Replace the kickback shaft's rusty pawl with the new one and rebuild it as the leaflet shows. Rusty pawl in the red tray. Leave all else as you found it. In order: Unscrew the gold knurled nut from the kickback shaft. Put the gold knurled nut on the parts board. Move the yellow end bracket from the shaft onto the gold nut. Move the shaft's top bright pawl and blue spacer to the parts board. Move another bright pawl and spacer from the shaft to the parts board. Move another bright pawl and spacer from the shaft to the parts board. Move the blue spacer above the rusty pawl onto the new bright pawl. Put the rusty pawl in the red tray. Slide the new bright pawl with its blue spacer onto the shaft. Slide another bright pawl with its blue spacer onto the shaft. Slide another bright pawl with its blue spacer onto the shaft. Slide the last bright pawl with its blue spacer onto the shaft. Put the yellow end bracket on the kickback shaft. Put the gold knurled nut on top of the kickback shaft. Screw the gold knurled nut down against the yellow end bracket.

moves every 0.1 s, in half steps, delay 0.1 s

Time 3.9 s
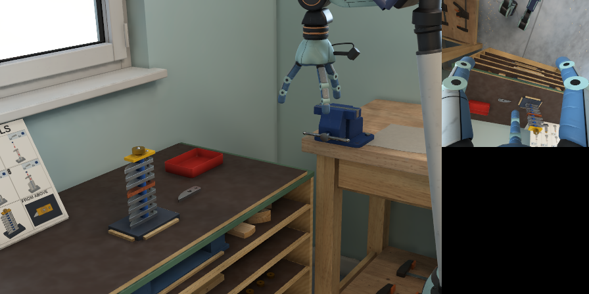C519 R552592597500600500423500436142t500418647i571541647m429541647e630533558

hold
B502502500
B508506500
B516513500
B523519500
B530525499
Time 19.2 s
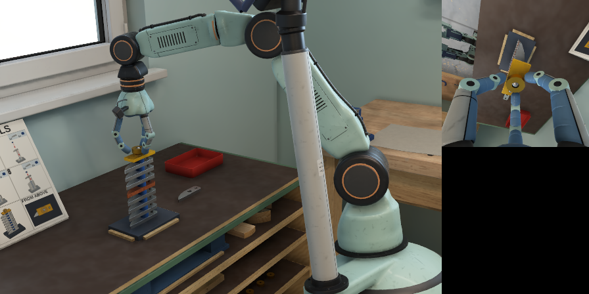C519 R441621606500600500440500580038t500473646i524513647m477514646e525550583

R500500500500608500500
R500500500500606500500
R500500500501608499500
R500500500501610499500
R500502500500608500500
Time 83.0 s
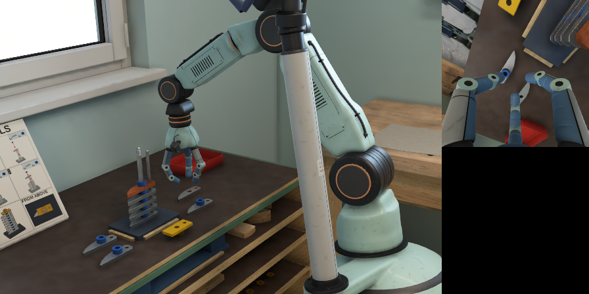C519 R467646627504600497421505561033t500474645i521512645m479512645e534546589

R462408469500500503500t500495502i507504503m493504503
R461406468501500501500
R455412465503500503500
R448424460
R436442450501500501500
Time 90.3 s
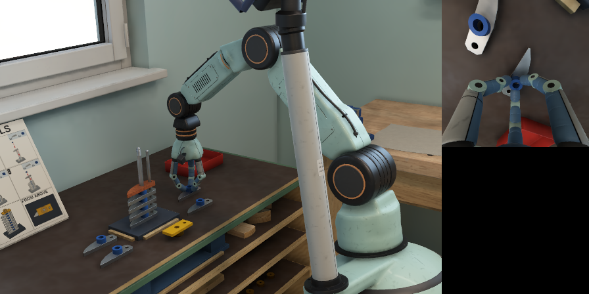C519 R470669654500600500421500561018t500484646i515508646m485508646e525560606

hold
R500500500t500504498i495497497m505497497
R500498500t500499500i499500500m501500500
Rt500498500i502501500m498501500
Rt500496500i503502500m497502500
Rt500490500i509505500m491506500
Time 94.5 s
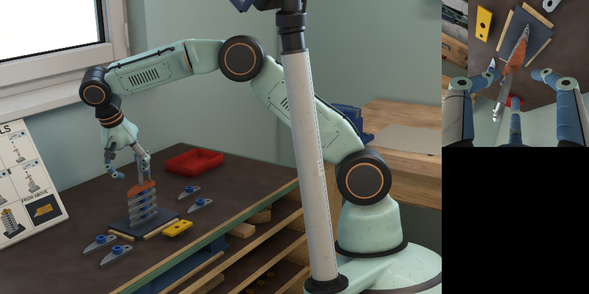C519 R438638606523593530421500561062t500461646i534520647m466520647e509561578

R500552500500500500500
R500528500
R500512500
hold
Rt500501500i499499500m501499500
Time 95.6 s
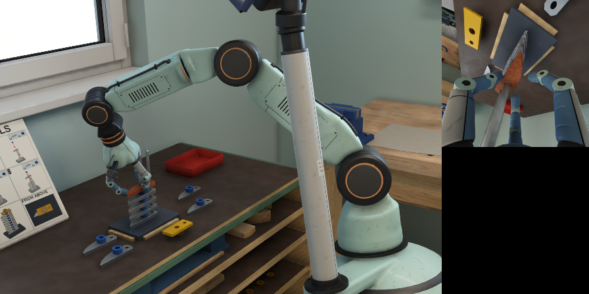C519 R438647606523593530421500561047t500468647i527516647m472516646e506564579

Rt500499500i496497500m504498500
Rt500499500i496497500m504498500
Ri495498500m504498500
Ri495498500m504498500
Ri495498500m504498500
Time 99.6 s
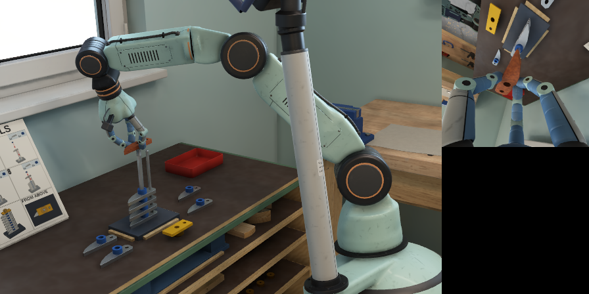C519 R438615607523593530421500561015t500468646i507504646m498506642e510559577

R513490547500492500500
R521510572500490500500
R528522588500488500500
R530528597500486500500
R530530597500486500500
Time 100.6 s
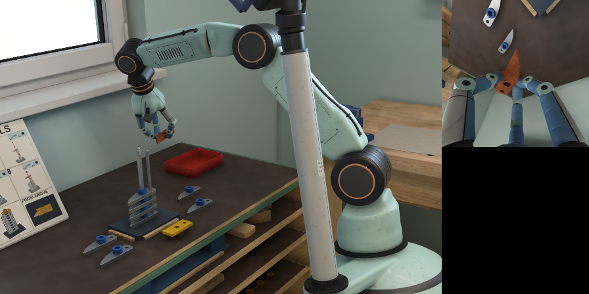C519 R451626651516593534410500543015t500468646i507504646m498506642e519557592

R529532595500484500500
R529530595501486501500
R529530595501486501500
R528532598501486499500
R528532598501486499500
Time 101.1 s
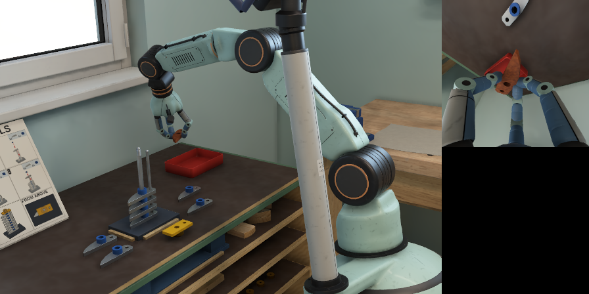C519 R460636680511593536404500529015t500468646i507504646m498506642e521563605

R529532595500486500500
R529530595501486501500
R528532598501486501500
R526532592501486501500
R523530576501488499500
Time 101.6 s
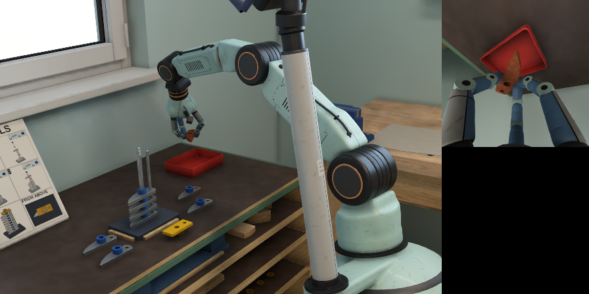C519 R468645706506593536401500516015t500468646i507504646m498506642e522575619

R517528555503492500500t499528487i479478479
R508530530501496501500
R504532513
R501518501
hold
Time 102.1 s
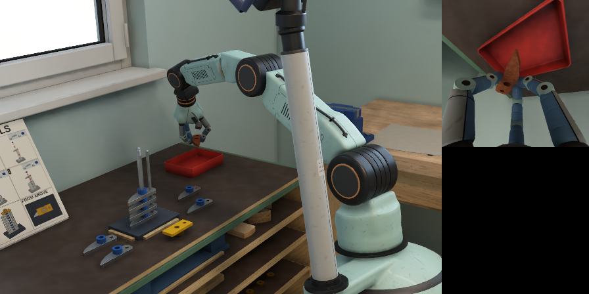C519 R470652714504593537401500512015t500468646i508504646m498505641e522581624

R499498499
hold
hold
R501512499500504500500t499528487i479479480
R506528498500508500500
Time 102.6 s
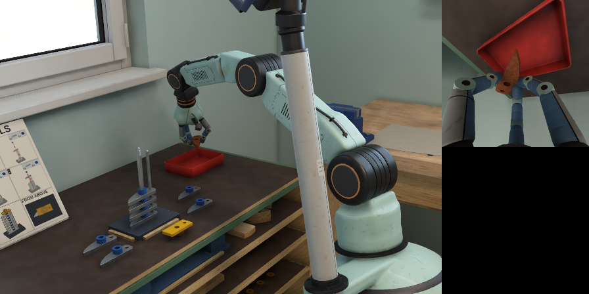C519 R470653714505593537401500513015t500468646i508504646m498505641e522581624

R507550496500510500500
R506562498501512499500
R503560497
R501550499
R501534499
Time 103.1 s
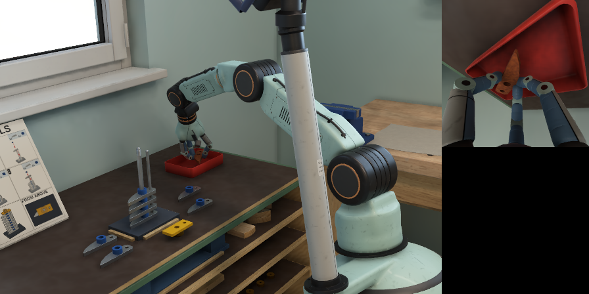C519 R471668713508593537402500520015t500467646i508504646m498505641e520585625

R500524500t499522492i482487487m514488488
Rt500508498i494494496m505496496
R500498497t500499500i501500500m499500500
R500494497t500497500i503501500m497501500
R500494497t500495499i504502499m496503500
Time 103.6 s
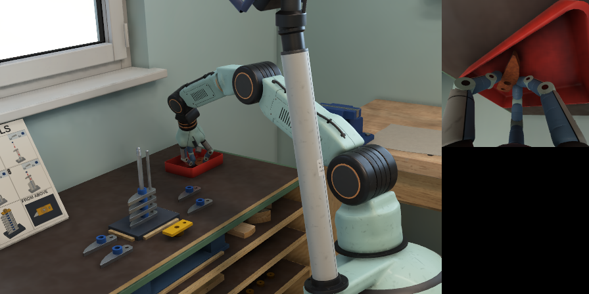C519 R471670713508593537402500520020t500465646i510505647m497506642e520586625

Rt500493500i516510499m482509503
Rt500496500i517511499m481508504
Rt500502501i513508501m483506504
Rt500507500i507504501m490503502
Rt500509500
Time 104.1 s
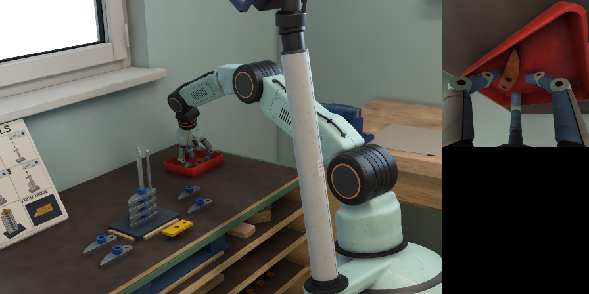C519 R471669713508592537402500520045t500462646i523514645m478514646e520586625

Rt500503500i509505502m494503501
R499492499t500499501i511506502m494503501
R499476499499502501500t500497500i512507502
R499466487496504501500i509505501
R500466470494506502500i501500500
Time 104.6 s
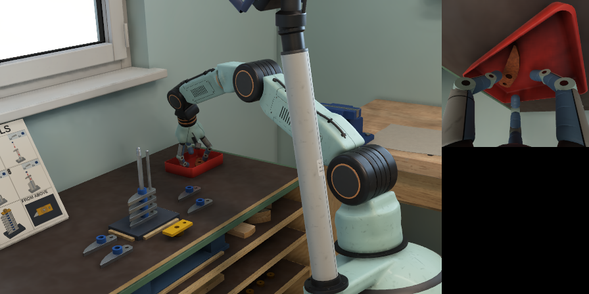C519 R471665712508593536402500521057t500465646i534520647m470518647e520584624

R496474445490512504500i497498499
R495480419486518505500i496497499
R494484401483520507500
R496484394481522509500i498499500
R495482392478524509500
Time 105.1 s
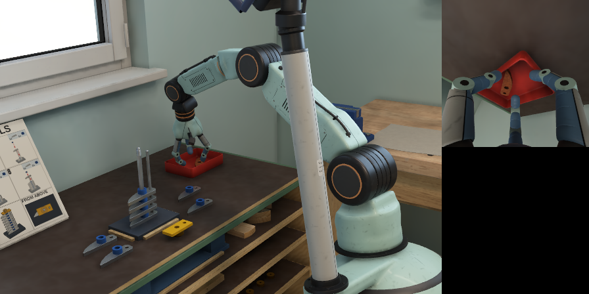C519 R470660689506597523407497536055t500465646i531518646m470518647e523570615

R495484395477524507500
R495486395478522509500
R496486394478522509500
R497490412481518506500
R497498436486514505500
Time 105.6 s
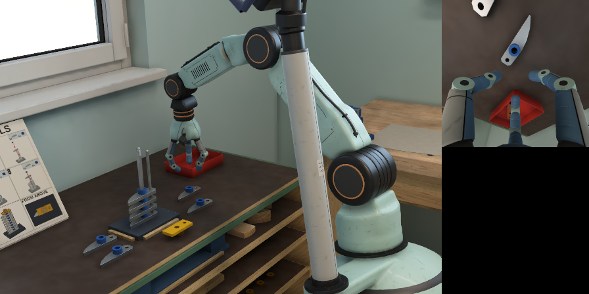C519 R469656664502600506415498553054t500465646i530517646m470518647e526560607

R498512459490510504500
R498524480
R499522496
R500512500
hold
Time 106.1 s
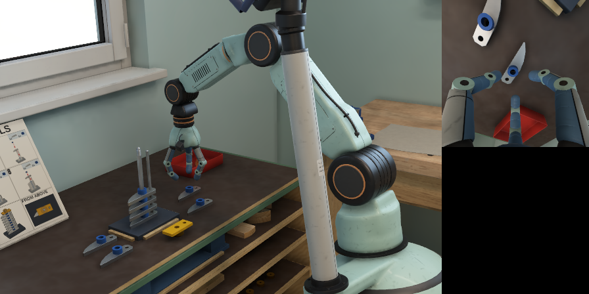C519 R468660656500600501419500558054t500465646i530517646m470518647e527558604

hold
R500504500
R500518500
R500532500
R500546500
R500550500t500504500i496498500m505497499
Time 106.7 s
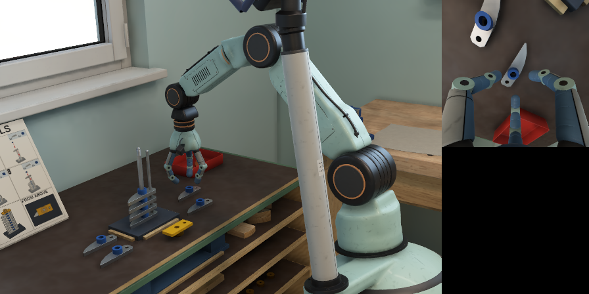C519 R468665656500600500419500558054t500465646i530517646m470518647e525560606

R500540500
R500524500t500504500i496498500m505497500
R500512500t500504500i496498500m504498500
Rt500504500i496498500m504498500
Rt500504500i496498500m504498500
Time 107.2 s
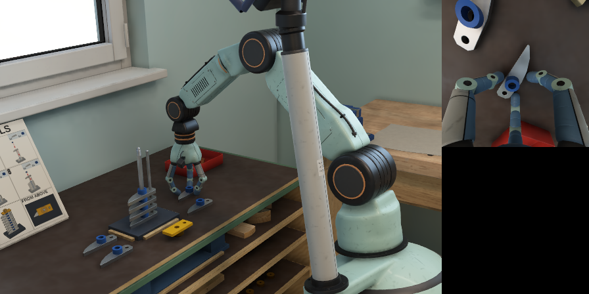C519 R468672656500600501419500558043t500470646i526515646m475515646e524563608

Rt500504500i496498500m504498500
Rt500499500i496498500m504498500
Ri496498500m499500500
R500504500i496498500m499500500
Ri496498500
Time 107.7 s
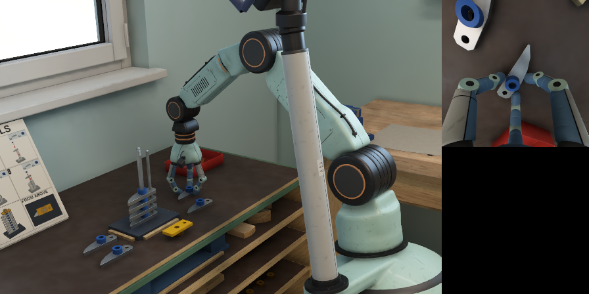C519 R468672656500600501419500558037t500471646i521513646m477513646e524562608

Ri496497500
Rt500502499i498498499m502499499
Rt500505499i494496498m507496498
Rt500508497i490494495m511494496
Rt500508497
Rt500509497i491493496m506495497
R500500500t500508498i493493497m503495498
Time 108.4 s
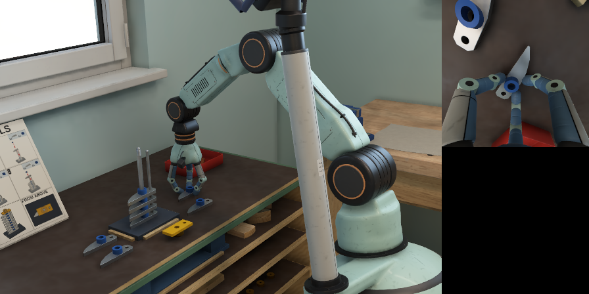C519 R468672656500600500419500558028t500473645i516512645m484512644e524563608

Ri494492497
Ri495492497
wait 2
R500498500i495491497m502494499
R500496500
R500492500t500510497i496491497
R500486500
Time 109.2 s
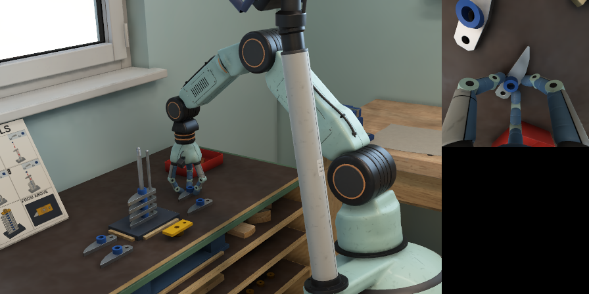C519 R468672656500600500419500558029t500472646i516510645m483510645e524562607

R500476500
R499470499
R496456493
R491442484t500510497i497491497m501496499
R482426468
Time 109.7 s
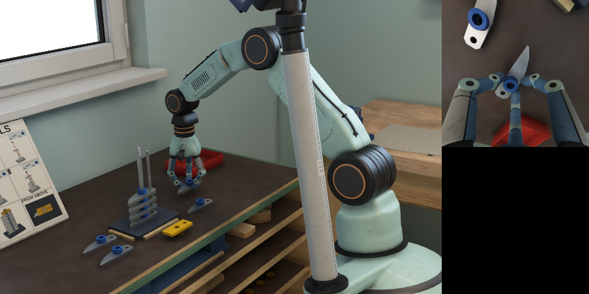C519 R468664655500600501419500558029t500471647i516510646m483510645e526558604

R473414455
R469408447499498499500
R468410446t500511496m500495499
R468410446499498501500
R468408446499498501500
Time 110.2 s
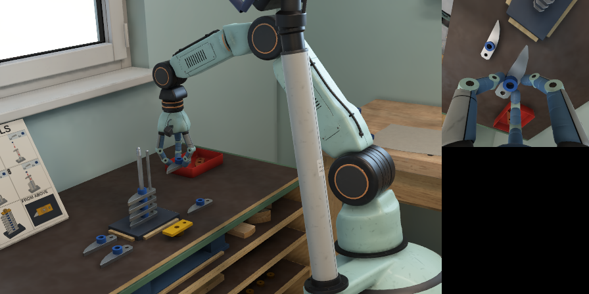C519 R460640642500600501418500558029t500471647i516509646m483510645e530551595

R469408444
R468414443
R461428435499498499500i497493497m499495499
R453440424
R448464412
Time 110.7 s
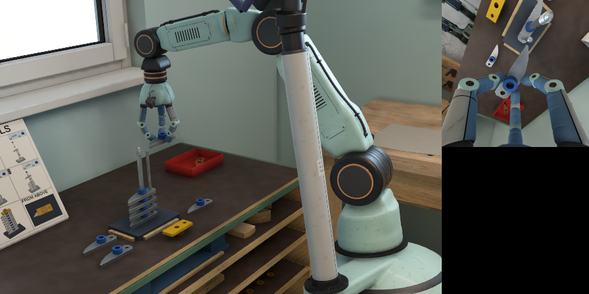C519 R452620628500600500417500556029t500471647i516509645m483510645e530549589

R450486414
R460498431499498501500
R473500455
R487498479
hold
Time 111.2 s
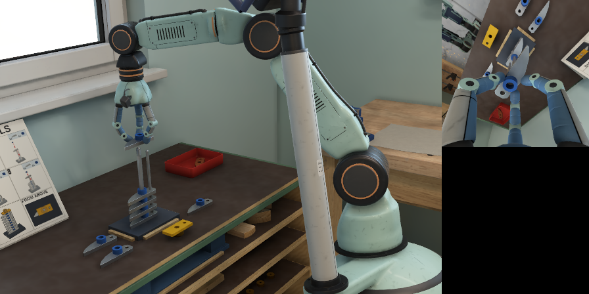C519 R440615608500600500417500556029t500471647i516510645m482509645e524550583

R500500500
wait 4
R500500500
hold
hold
hold
R499506501497498497500
R497512503495498494500
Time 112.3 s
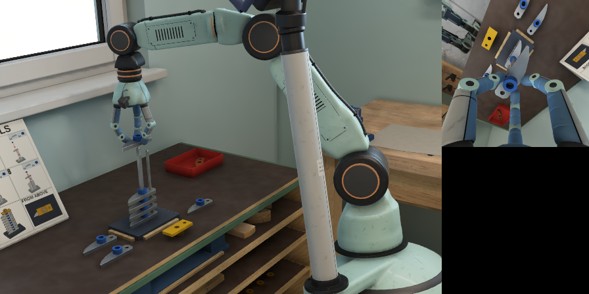C519 R440615608500600500417500555029t500471647i516510645m482509645e523551584

R497520503
R500522500
R501522499
R500522500
R500522500
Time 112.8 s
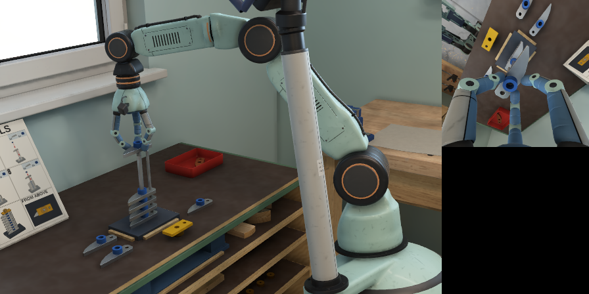C519 R439621608502600497416503555029t500471647i516510645m482509645e521552585

R500524500
R500524500
R500528500
R500540500
R500550500
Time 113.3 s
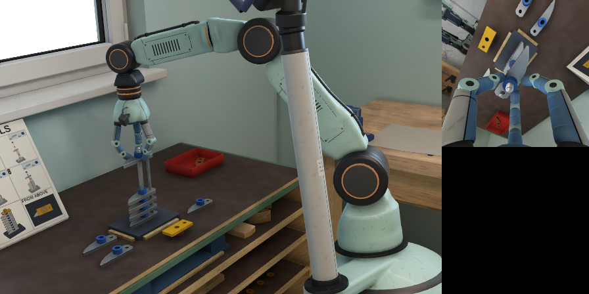C519 R439629608502600497416503555029t500471647i516510645m482509645e520553585

R500556500
R500554500
R500544500
R500530500t500509497i498495499m500497500
R500514500t500503499i499498500m500499500
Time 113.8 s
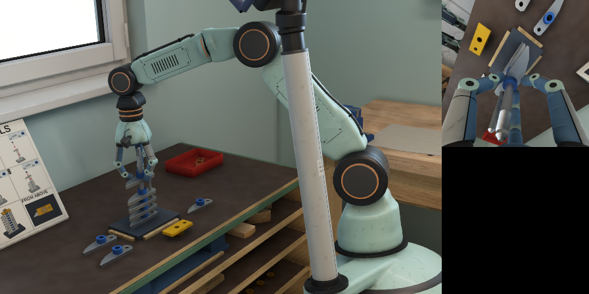C519 R439642608503600497416504555029t500471647i516510645m482509645e518555586

R501504499t500499500i501500500m499501500
Rt500497500i503501500m497501500
Rt500495500i505502500m495502500
Rt500493500i513507501m489506501
Rt500496500m490507501
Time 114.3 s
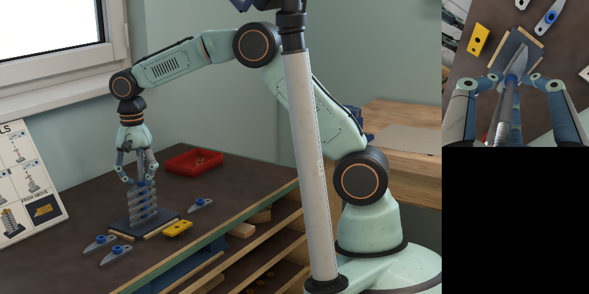C519 R440643608502600497416503555037t500467647i520512646m479511645e518555586

Rm492505501
Ri505503500
R500496500t500501500i502501500
R500480500
R500458500
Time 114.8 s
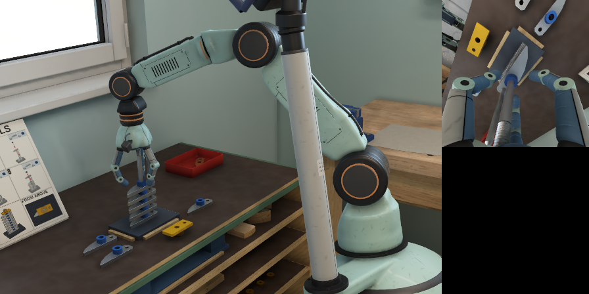C519 R440643608502600497416503555055t500464647i531518647m470517646e519555586

R500428500
R500404500
R503402500
R505414503
R519444512
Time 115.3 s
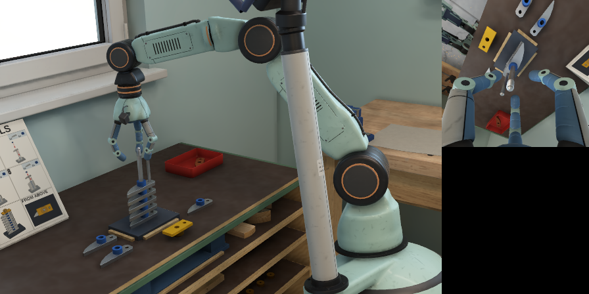C519 R440621608502600498416503555054t500465647i531518647m470517646e522552584

R537470523499502499500
R559496539500504500500
R576514550501506501500
R576542550
R567568545503506500500
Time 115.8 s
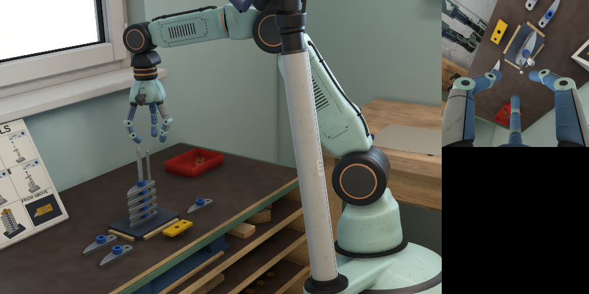C519 R454618617501600498418502557054t500465647i531518647m470517646e534545585

R557584540503506500500
R556592536503506500500
R553592533503506500500
R551592533503506500500
R549592534501504501500
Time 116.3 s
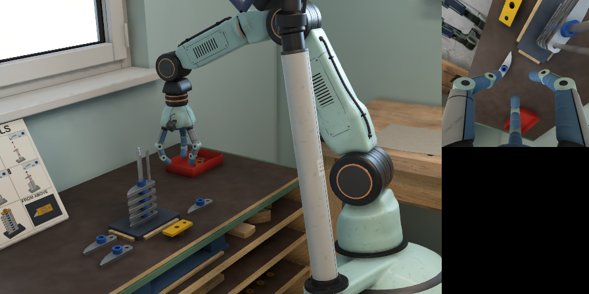C519 R469641627501600499421501562054t500465647i531518647m470517646e538544588

R542584529501504501500
R529570517
R511550506
R501526501
R500508500
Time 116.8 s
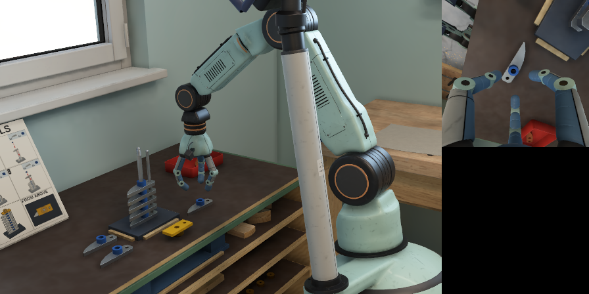C519 R477659632500600500423500563054t500465647i531518647m470517646e536546592

hold
hold
R500516500
R500534500
R501548501
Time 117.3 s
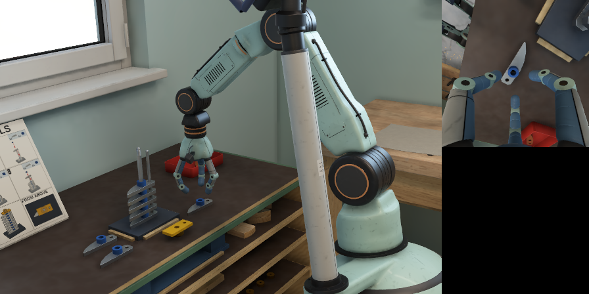C519 R477663632500600500423500563054t500465647i531518647m470517646e535548594

R500550500t500506500i496498500m504498500
R500540500
R500524500t500506500i496498500m504498500
R500510500t500506500i496497500m504498500
R500504500t500506499i496498500m504498500
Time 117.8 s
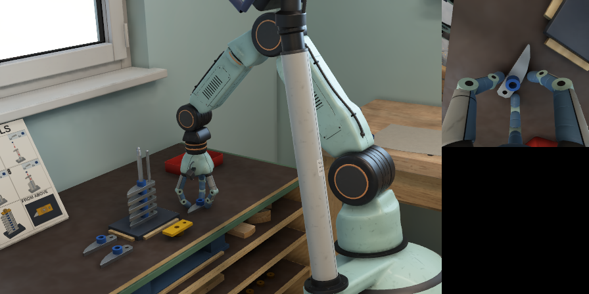C519 R477672632500600500423500563045t500470647i527516646m473515646e531551596

Rt500506499i496498500m504498500
Rt500501499i496498500m504498500
Ri496498500m500501500
Rt500503499i498499499m502499499
Rt500507498i495497498m506497498
Rt500511497i491495496m510494496
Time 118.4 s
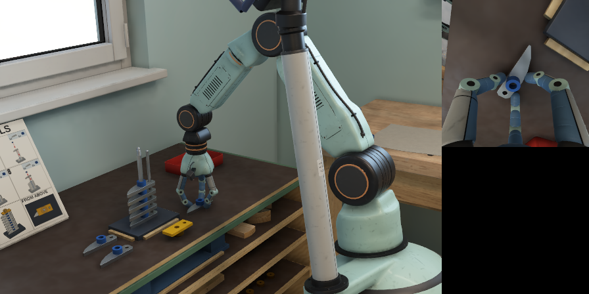C519 R477672632500600500423500563037t500474646i523513646m476514646e531551596

Ri491494496m510493496
Rm507494497
Ri494493497m504494498
Ri495493498
hold
R499502501
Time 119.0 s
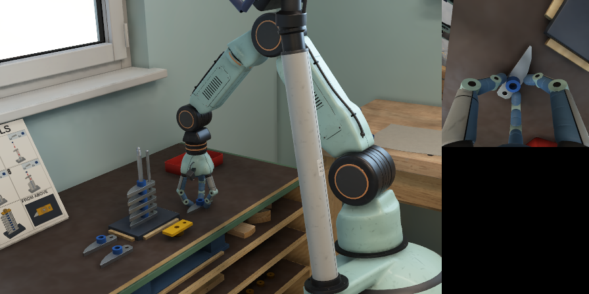C519 R477672632500600500423501563032t500475646i520513645m480513645e531551596

R499498501i496492497m503493498
R499494501
R500488500
R500480500
R500474500
